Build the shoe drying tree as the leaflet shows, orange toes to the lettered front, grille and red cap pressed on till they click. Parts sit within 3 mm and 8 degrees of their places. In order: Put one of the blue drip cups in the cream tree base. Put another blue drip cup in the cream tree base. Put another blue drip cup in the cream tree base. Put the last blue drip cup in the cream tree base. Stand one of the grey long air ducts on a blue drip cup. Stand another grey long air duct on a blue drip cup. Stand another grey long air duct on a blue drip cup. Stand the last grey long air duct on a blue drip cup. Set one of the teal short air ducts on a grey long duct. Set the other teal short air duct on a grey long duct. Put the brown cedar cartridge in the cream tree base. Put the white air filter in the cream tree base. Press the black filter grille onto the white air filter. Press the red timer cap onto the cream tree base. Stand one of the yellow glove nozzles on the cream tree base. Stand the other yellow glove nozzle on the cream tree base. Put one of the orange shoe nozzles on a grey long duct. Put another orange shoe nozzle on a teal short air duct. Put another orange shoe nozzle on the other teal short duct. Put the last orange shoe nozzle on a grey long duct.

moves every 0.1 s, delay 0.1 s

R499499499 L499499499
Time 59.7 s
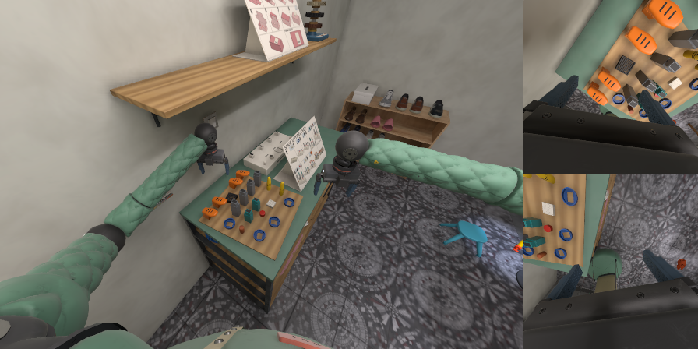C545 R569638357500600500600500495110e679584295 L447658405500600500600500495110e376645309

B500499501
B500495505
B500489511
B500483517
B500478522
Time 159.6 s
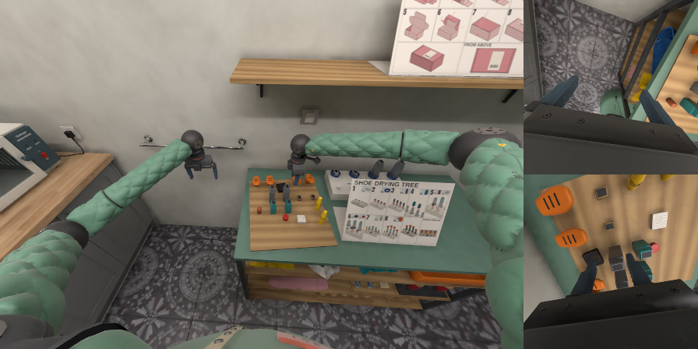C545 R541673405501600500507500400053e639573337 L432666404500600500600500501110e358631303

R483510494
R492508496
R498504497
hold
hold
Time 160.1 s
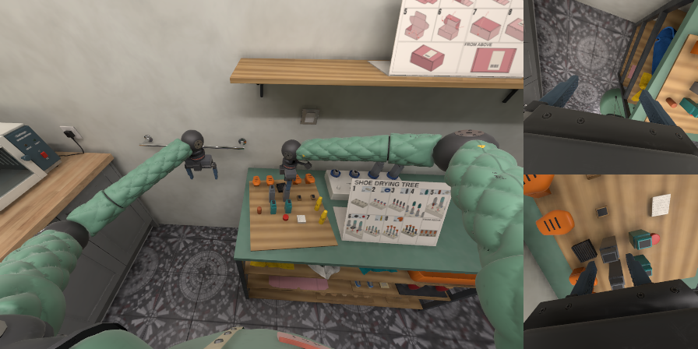C545 R535676403500600500507500400053e636576339 L432666404500600500600500501110e358631303

hold
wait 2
R502499500
R503500500
hold
hold
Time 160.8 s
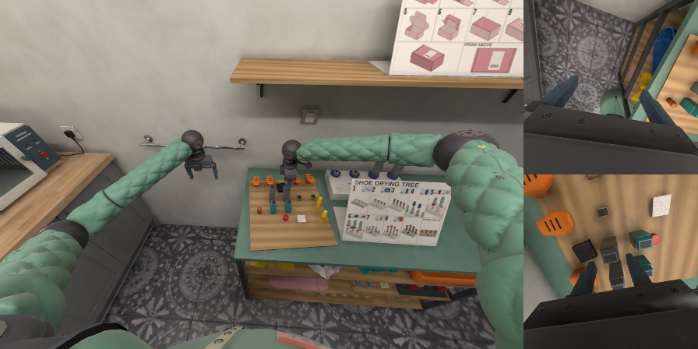C545 R536677404500600500507500400053e636576339 L432666404500600500600500501110e358631303

hold
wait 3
R502507499
R502517499
R502527498
R501530499
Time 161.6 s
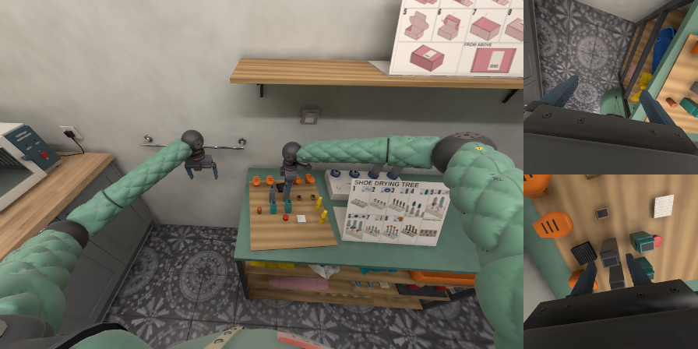C545 R536682404501600500507500400053e635580339 L432666404500600500600500501110e358631303

R500525498
R500515499
hold
R501501499
hold
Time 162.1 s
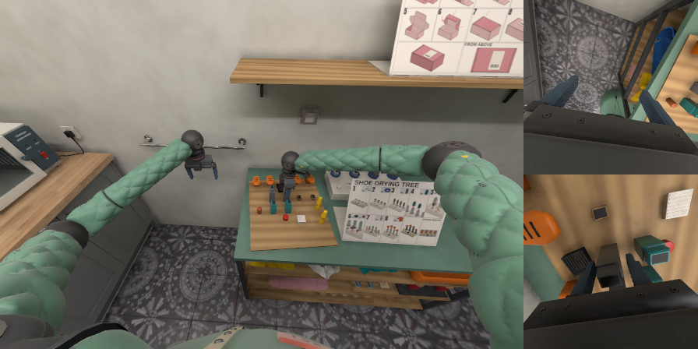C545 R536692404501600500507500400053e633584339 L432666404500600500600500501110e358631303

R501499499500500501475
hold
hold
hold
hold
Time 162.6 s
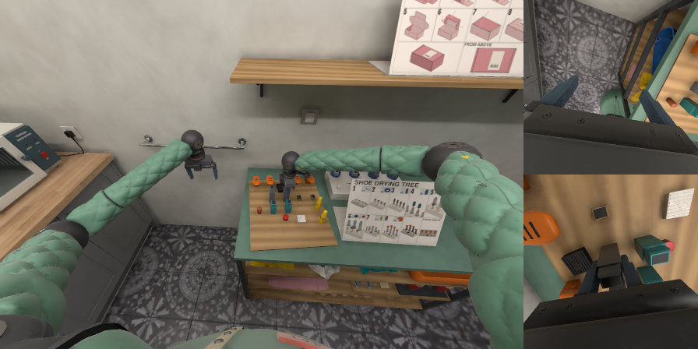C545 R536692404500600500507500400036e633585339 L432666404500600500600500501110e358631303

hold
R501498499501500500490
hold
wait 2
R500484499e496492504
R503470499e500486503
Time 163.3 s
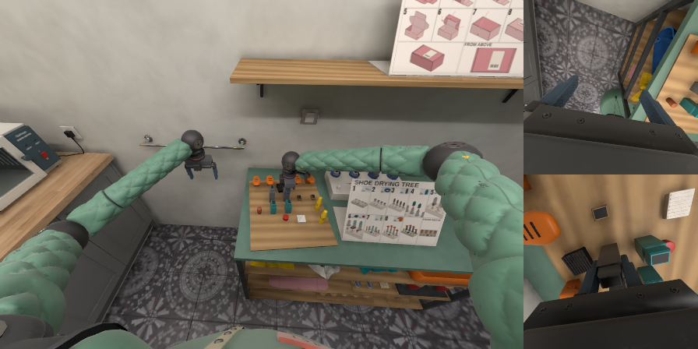C545 R536691404500600500507500400036e634583339 L432666404500600500600500501110e358631303

R514466501
R528470503
R541474507499500500500
R550478510
R553482511500501500500
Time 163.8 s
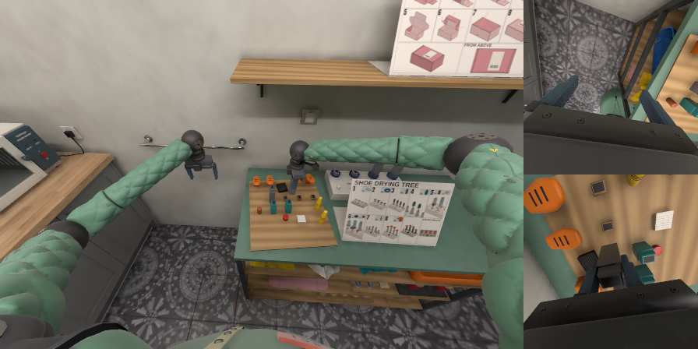C545 R549676407500600500507500400036e646574333 L432666404500600500600500501110e358632303

R554484512500502500500e520492486
R554485513500503500500e517493487
R554485515e515494488
R553487516500502499500
R553490517500502499500
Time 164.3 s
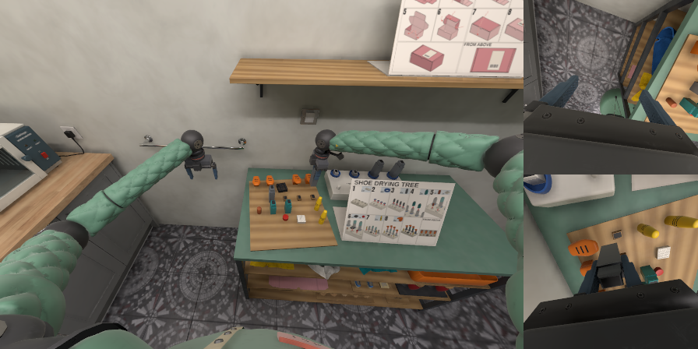C545 R577668415500600500504500400036e657569324 L432665404500600500600500501110e357632303

R552491520500502500500
R553493520500502500500
R553494521501502500500
R552496520501502500500e497503503
R553497520500502500500
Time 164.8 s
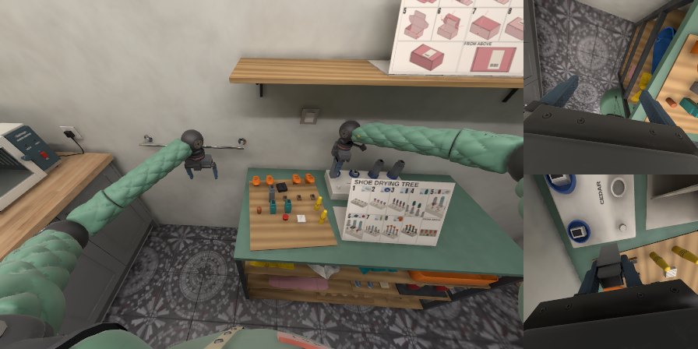C545 R605665426499600500500500400036e662568319 L432665404500600500600500501110e357631303

R552498520500502499500
R552501520501503499500
R547502519
R542505516
R531507512500501500500
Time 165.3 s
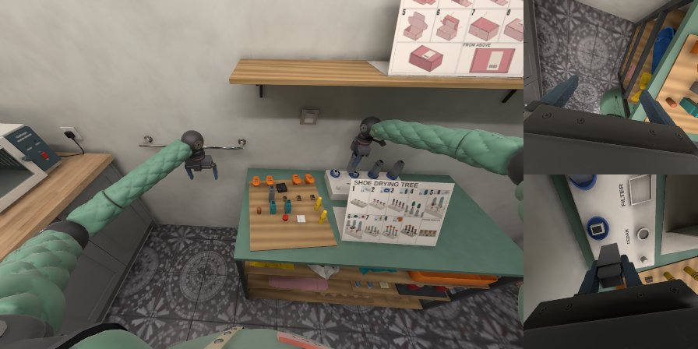C545 R632667438499600500497500400036e661572319 L432666404500600500600500501110e357632303

R520508507
R509507502
R502503500
hold
hold
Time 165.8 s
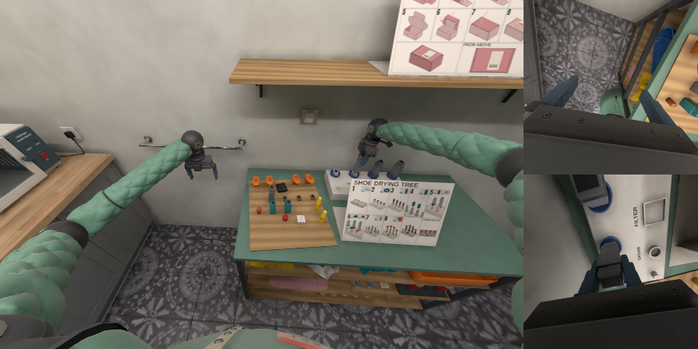C545 R640671441499600500496500400036e660574320 L432666404500600500600500501110e357632303

hold
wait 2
R498498499
hold
R498498498
hold
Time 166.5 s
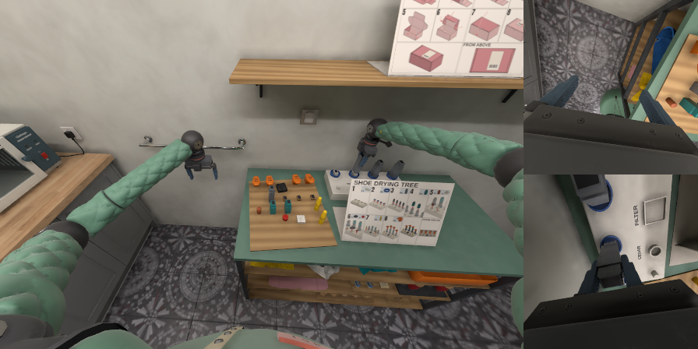C545 R639671441499600500496500400036e660574321 L432666404500600500600500501110e357632303

R499497499
hold
hold
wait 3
R499499498
R500501498499500500500
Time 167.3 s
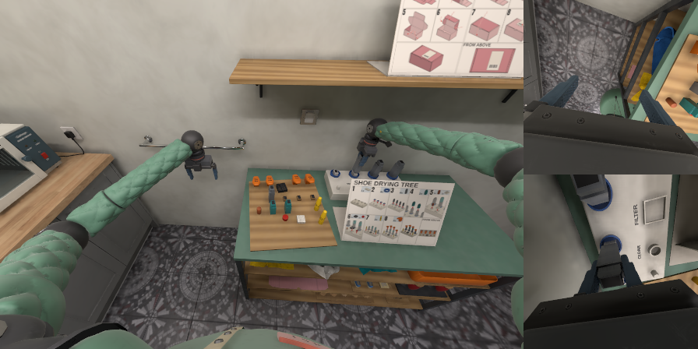C545 R639671441499600500496500400036e659574321 L432666404500600500600500501110e357632303

R500503499
R499503499
R499504498
R500504498
R500504499
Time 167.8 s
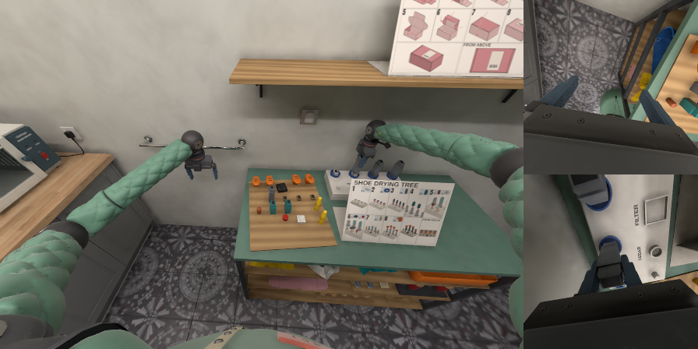C545 R639674441500600499496499400036e658576321 L432666404500600500600500501110e357632303

R499504499
R499503499
R499503499
R499503499
R499504498
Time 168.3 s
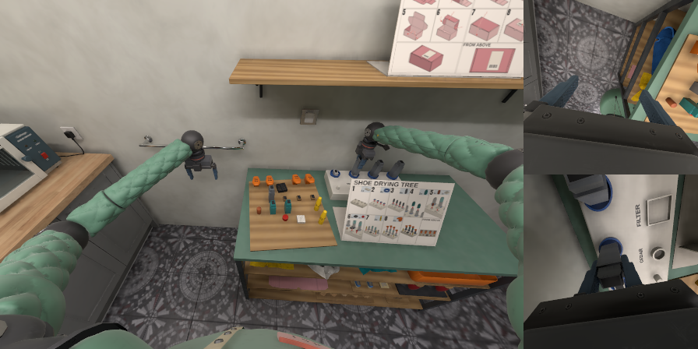C545 R639677441500600499496499400036e657577322 L432666404500600500600500501110e357632303

R499504498
R499503498
R499501499
hold
hold
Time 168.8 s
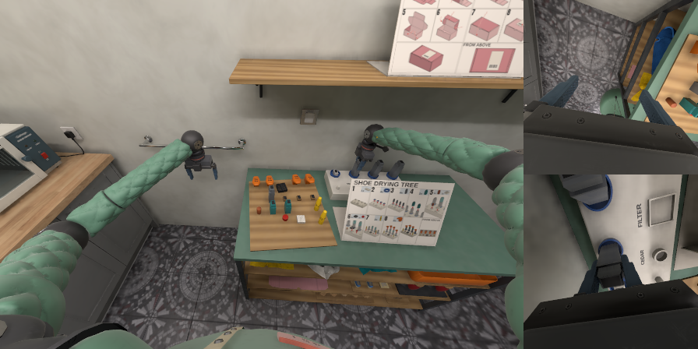C545 R639679441500600499496499400036e657578322 L432666404500600500600500501110e357632303

R499498498500500500517
hold
hold
R499496499
R499489499
R498479499500499500500
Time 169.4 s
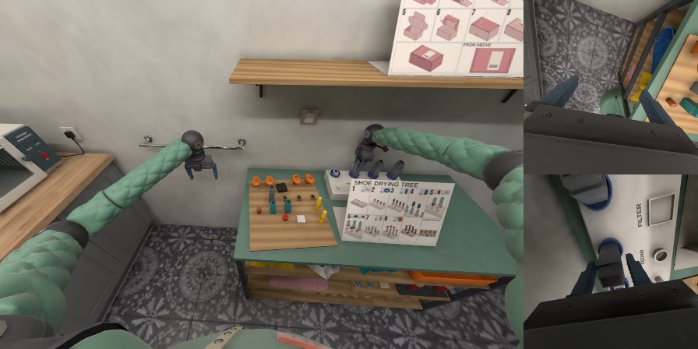C545 R639677441500600499496499400053e657578322 L432666404500600500600500501110e357632303

R493465499500494500500e495487507
R486454499500489500500e496481507
R473455498500485500500
R462465497500483500500
R453476496500481500500
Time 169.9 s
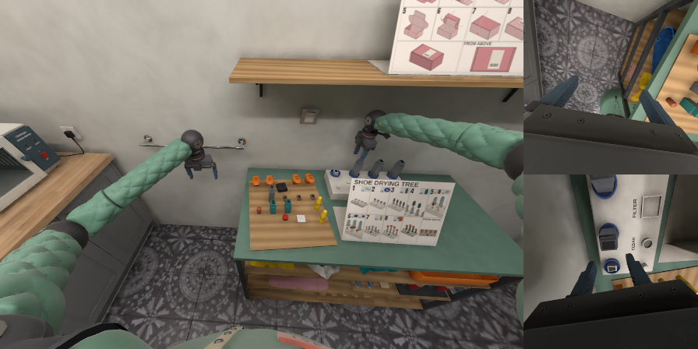C545 R628657440500600499517499401053e660567321 L431665404500600500600500501110e357631303

R449484494500481500500
R447491490500482500500
R448494487500482500500
R449496485500482500500e483499516
R449497484500482500500
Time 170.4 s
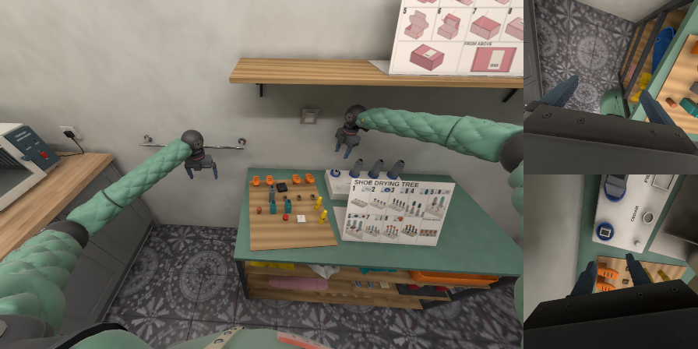C545 R601653435501600499549499413053e657564324 L432665404500600500600500501110e357631303

R448498483500481501500
R449501482500482501500
R450502482500482500500
R450504482500482500492
R450506481500482500500
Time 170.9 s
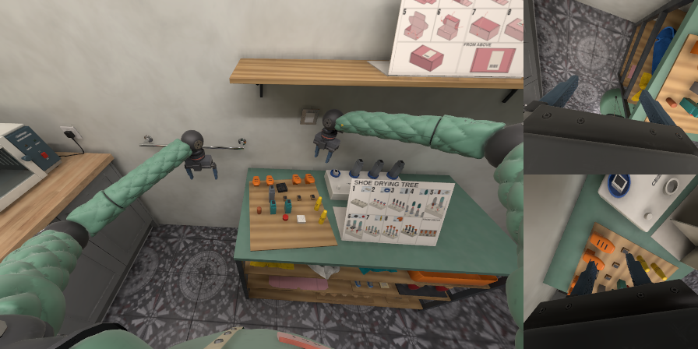C545 R574655426501600500576499435047e651565330 L432666404500600500600500501110e357632303

R452507480500482500500e476507518
R451508480500481501500e474507519
R452509480500482501500e473509519
R452512479500482500500e472511519
R453512480500482500500
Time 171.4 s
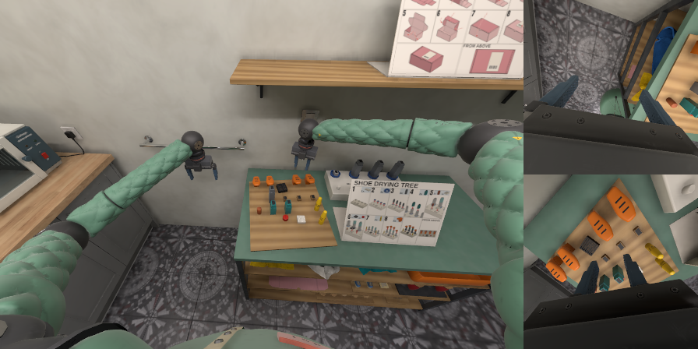C545 R547660415501600500593499464045e641567337 L432666404500600500600500501110e357632303

R454514480500482500500
R454515480500482501500
R457517481500482501500
R459519482500483501500
R468519485500486500500
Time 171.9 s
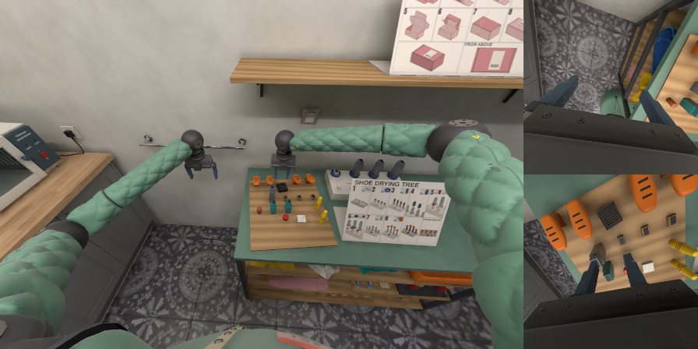C545 R524669406500600500600500497045e628572344 L432665404500600500600500501110e358631303

R475518487500489500500
R487513493500494500500
R495510496
R499505498
hold
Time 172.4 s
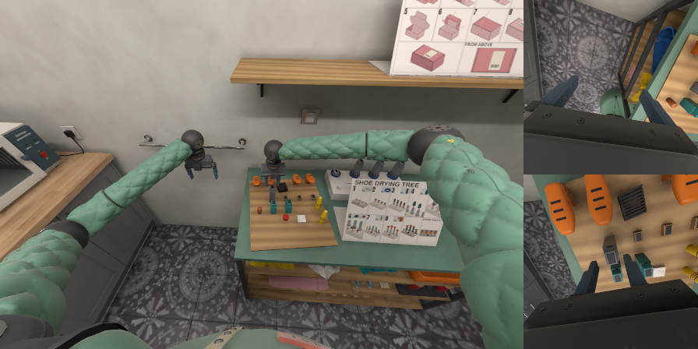C545 R516676402501600500600500508045e622577347 L432665404500600500600500501110e358631303

hold
hold
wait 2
R503499499
hold
hold
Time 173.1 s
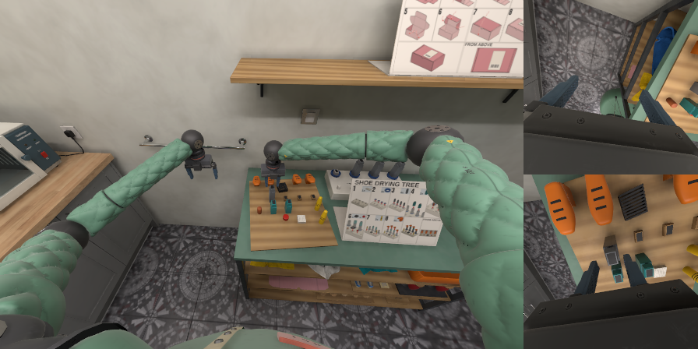C545 R517677402500600500600500507045e622577346 L432665404500600500600500501110e358631303

R501498498
hold
hold
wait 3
R501508499
R502518500e489512503
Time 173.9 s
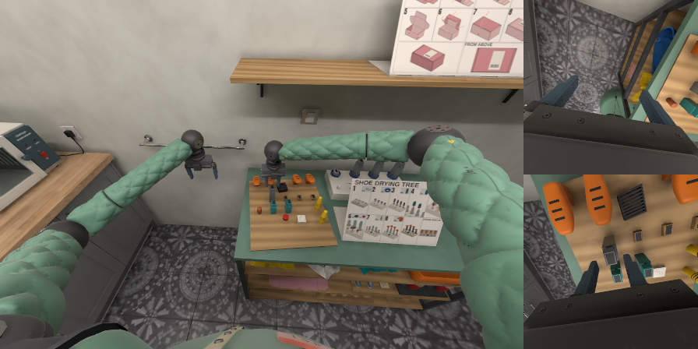C545 R517678402500600500600500507045e622578346 L432665404500600500600500501110e358631303

R502526500
R501528500
R501525498
R501516498
R501506498
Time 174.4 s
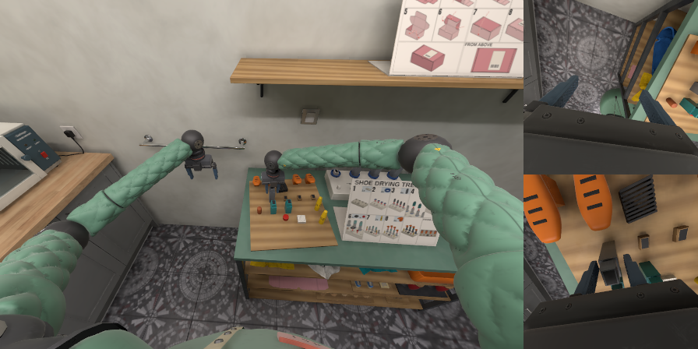C545 R517691402500600500600500507045e619584346 L432666404500600500600500501110e358631303

hold
hold
R501498499500500500475
hold
hold
hold
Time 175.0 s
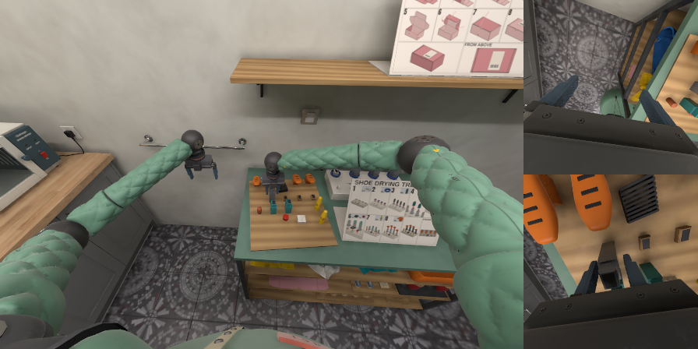C545 R517692402500600500600500507029e619585346 L432666404500600500600500501110e358632303

hold
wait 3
R500484499
R502470500
R512465504
R524469509
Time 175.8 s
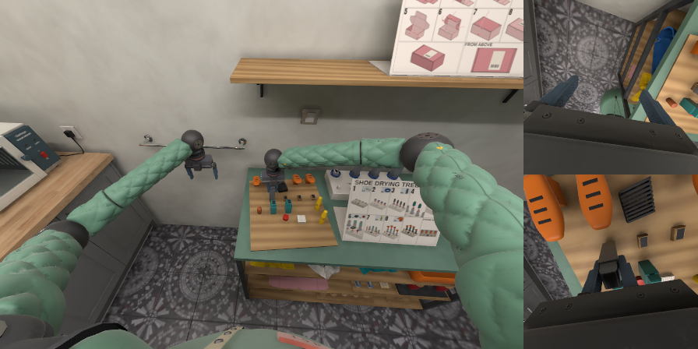C545 R518684402500600500600500507028e622579346 L432666404500600500600500501110e358631303

R535471515
R542475518
R546478519
R547482519e517492491
R548483520e516492491
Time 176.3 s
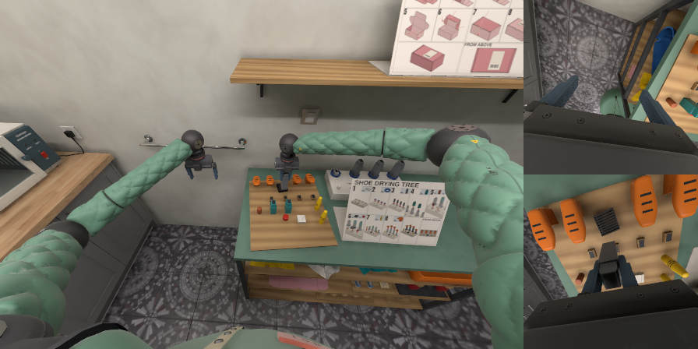C545 R538671412500600499600500507028e635572340 L432666404500600500600500501110e358631303

R549484520e515494491
R550488519e514498491
R552489520501501500500e513500491
R550491518500502500500e509501494
R551493518500503500500e507502495
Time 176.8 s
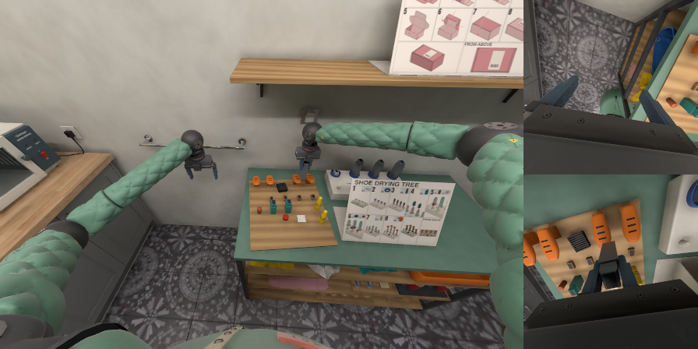C545 R564665424500600500600500506028e646568333 L432666404500600500600500501110e357632303

R551496517500504500500e506505495
R552497518501504500500e505505495
R550499516501503499500
R552500517500503499500
R549502516500504500500
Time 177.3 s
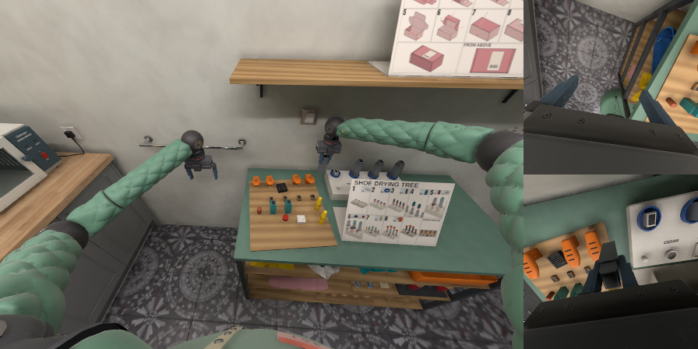C545 R590664434500600500600500500028e652569328 L432666404500600500600500501110e357632303

R548504515500504500500
R539507512
R530510509
R517510505
R507508501
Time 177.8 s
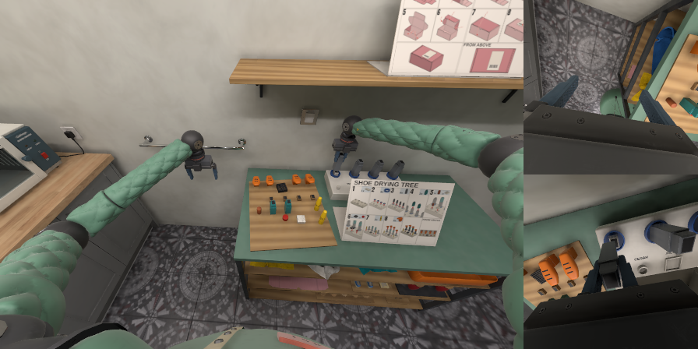C545 R611669441500600499600500496028e653573327 L432666404500600500600500501110e357632303

hold
R500500498
R500498499
hold
hold
hold
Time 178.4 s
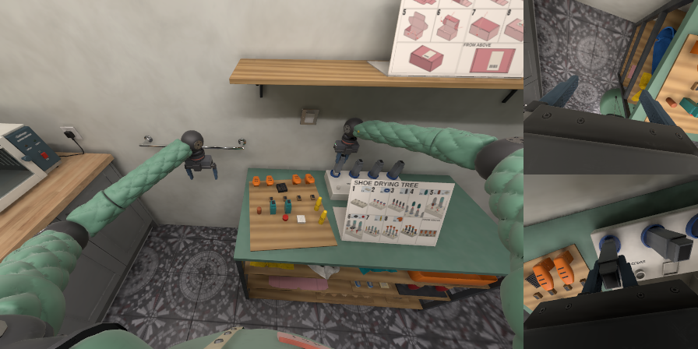C545 R612671442500600499600500496028e652573327 L432666404500600500600500501110e357632303

hold
R499498498
hold
R499498499
hold
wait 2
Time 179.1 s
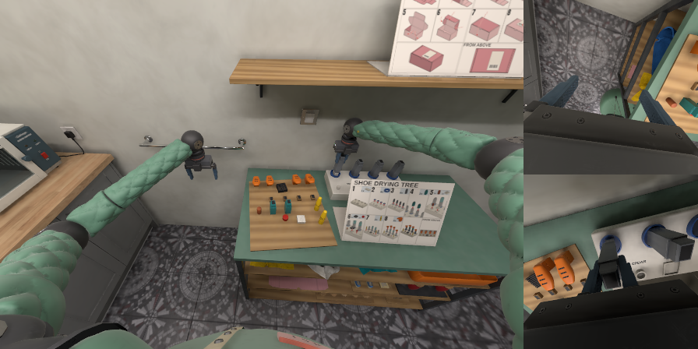C545 R612671442500600499600500496028e652573327 L432666404500600500600500501110e357632303

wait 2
R501499498
R501501498
R500503499500500499500
R500504499
R500504499
R500504499
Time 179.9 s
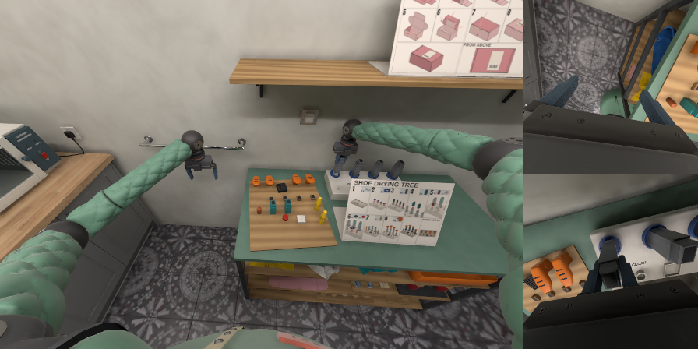C545 R612673442501600499600499496028e652575328 L432666404500600500600500501110e357632303

R499503499
R500503498
R500504498
R500504499
R500504499
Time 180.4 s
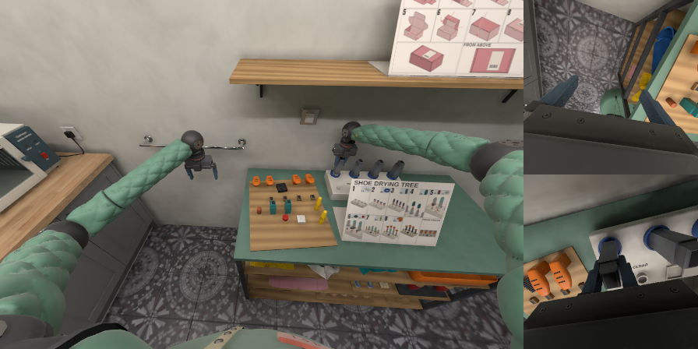C545 R612676442501600500600499496028e651576328 L432666404500600500600500501110e357632303

R500504499
R500504498
R500504498
hold
hold
